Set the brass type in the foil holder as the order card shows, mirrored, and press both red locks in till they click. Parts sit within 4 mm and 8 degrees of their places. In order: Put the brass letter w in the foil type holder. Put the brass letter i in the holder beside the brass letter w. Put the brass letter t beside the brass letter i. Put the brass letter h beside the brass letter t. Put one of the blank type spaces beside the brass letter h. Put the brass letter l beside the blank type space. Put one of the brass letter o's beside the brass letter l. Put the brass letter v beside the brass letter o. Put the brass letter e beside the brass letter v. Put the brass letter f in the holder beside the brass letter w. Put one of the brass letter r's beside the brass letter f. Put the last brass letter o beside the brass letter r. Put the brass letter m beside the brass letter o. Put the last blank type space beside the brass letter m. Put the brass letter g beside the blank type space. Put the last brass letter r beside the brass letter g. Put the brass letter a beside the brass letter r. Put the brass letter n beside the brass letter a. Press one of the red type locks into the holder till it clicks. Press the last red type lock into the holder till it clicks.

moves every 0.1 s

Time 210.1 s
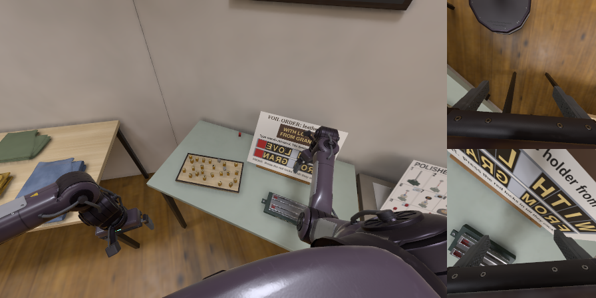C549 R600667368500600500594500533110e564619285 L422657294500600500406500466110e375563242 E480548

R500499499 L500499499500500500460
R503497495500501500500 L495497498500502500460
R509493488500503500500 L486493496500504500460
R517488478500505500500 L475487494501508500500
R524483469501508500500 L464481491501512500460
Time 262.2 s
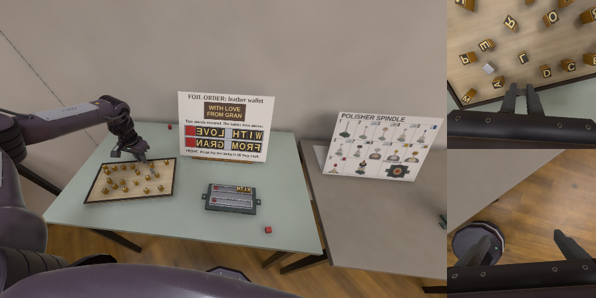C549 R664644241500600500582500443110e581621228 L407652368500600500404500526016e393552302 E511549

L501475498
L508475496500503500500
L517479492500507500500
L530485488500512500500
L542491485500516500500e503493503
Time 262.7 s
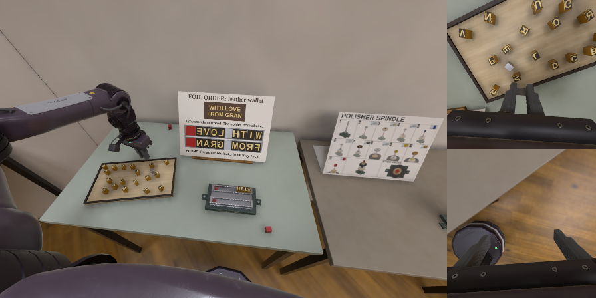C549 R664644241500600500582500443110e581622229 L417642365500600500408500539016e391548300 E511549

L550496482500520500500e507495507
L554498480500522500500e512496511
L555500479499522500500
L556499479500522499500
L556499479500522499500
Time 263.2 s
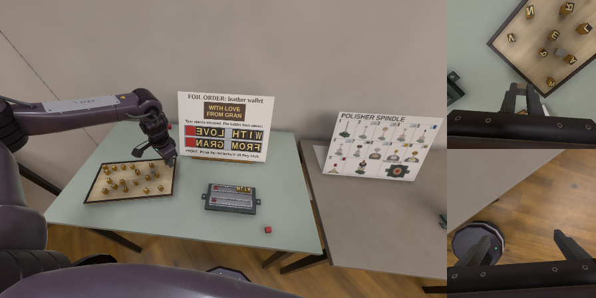C549 R664644241500600500582500443110e581621229 L447641354500600500432500573016e396545305 E511549

L555500479500522499500e525496519
L555500480500522500500
L555499480500522500500
L555499479500522500500
L555499479500522499500
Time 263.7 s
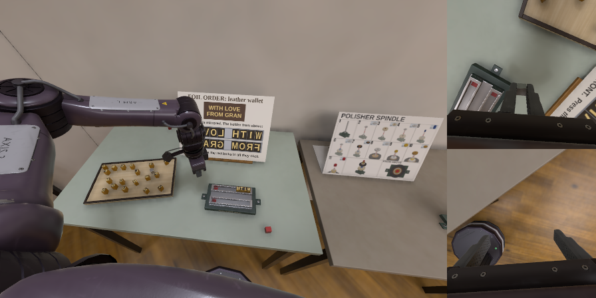C549 R664644241500600500582500443110e581621229 L477641343499600500468499595016e412544315 E511549

L555499480503522500500e543497517
L554500481505522500500e543495514
L549501482506520500500
L544503484506517500500
L533506489506513500500
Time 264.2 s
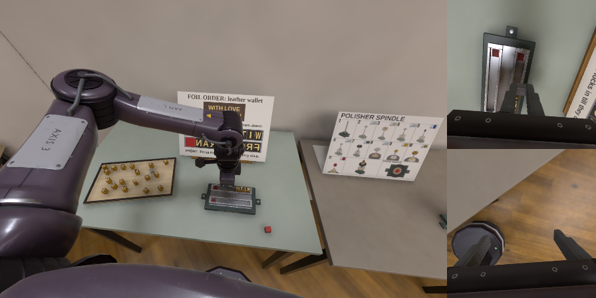C549 R664644241500600500582500443110e580622229 L505642333500600510505490599016e435544322 E511549

L521509493506509500500
L509505497504505499500
L501501499
L499499499
hold
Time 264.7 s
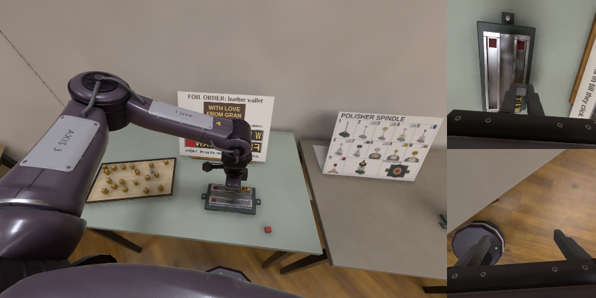C549 R664644241500600500582500443110e580622229 L509644332502599514511486598016e440545323 E511549

L499500499
L499506499
L499512499
L499511499
L499506499
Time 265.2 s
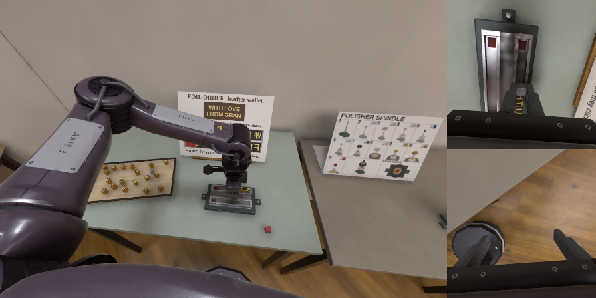C549 R664644241500600500582500443110e580622229 L509648332502599514511486598016e441547323 E511549

L499503497
L499502496499500500500
L499502497496500501500
L500504499492500501500e507500500
L500505500491500501500e508504500
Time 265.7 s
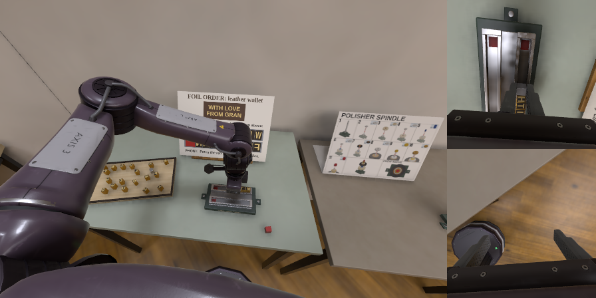C549 R664644241500600500582500443110e580621229 L509650332500600506511494599016e443548323 E511549

L501505500492500501500e506507501
L500503500495500500500e504503501
hold
hold
hold
L500500499500500500510
